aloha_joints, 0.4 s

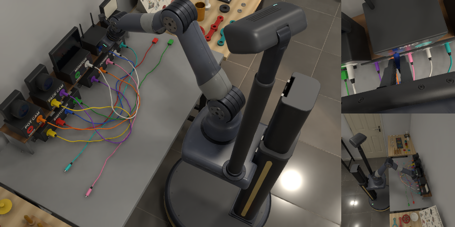R joints 10 43 75 10 35 -18, 669 -90 154, 48 1 -87, 1 -100 -1, 11. Torso joints 488. Base. Camera -123 783 1320, 26 -50 -83, -88 -47 0
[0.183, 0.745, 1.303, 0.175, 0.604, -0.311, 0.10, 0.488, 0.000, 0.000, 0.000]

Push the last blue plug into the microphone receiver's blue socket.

[0.179, 0.767, 1.263, 0.169, 0.604, -0.300, 0.00, 0.488, 0.000, 0.000, 0.000]
